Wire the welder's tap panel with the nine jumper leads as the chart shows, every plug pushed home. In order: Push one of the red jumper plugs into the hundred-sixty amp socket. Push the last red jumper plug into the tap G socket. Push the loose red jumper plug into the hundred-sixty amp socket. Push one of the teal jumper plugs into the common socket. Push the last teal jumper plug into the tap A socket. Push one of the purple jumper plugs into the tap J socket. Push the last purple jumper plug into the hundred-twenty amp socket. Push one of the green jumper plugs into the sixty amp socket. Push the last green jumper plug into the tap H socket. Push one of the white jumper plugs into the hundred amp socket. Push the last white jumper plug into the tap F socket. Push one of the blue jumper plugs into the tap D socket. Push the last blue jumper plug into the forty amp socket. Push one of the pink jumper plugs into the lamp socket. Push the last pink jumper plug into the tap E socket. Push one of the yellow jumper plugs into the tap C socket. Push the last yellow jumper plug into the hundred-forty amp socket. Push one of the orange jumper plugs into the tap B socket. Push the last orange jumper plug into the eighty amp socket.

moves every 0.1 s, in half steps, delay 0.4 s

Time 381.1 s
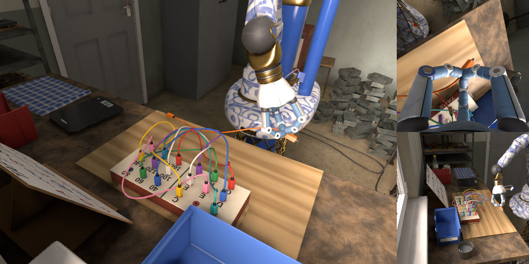C536 R554589377535592482495483402001t500491633i505503630m492506633e547490456

R394500442510510516500
R396502440508510518500
R398506442508510518500
R406528448514510522500
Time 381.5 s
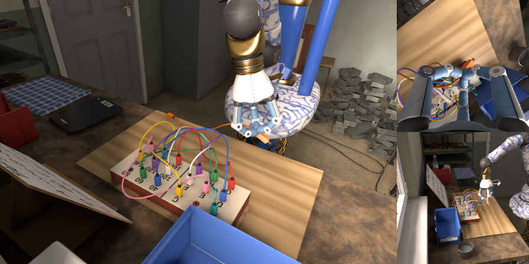C536 R532584365522597488489490401001t500491633i505503630m492506633e537496445

R418554454520508528500
R450570468520504530500
R480576484518502528500
R496564496514500522500
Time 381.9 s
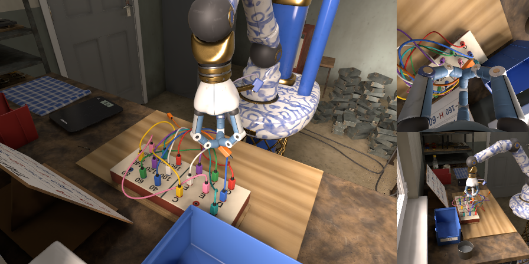C536 R509585353510599494482496402001t500491633i505503630m492506633e529509429

R500548498510500514500
R498528500506500508500
R500512500504500506500t500506496i496498497m508494494
hold
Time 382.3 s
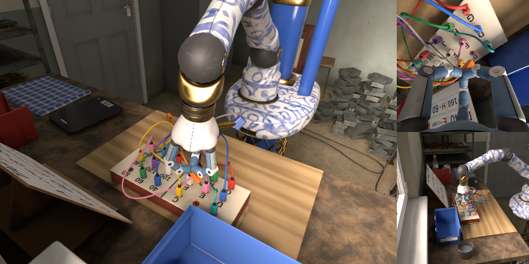C536 R500599347491599509479507402001t500491633i505503630m492506633e530519417

hold
R500500500
hold
hold
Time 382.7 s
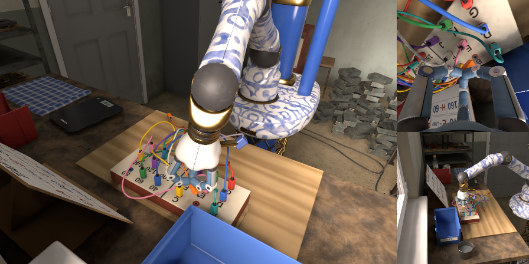C536 R500605347485598514479510403001t500491633i505503630m492506633e532521414

R500508500
R498516498498500502500
R494518496
R492516496
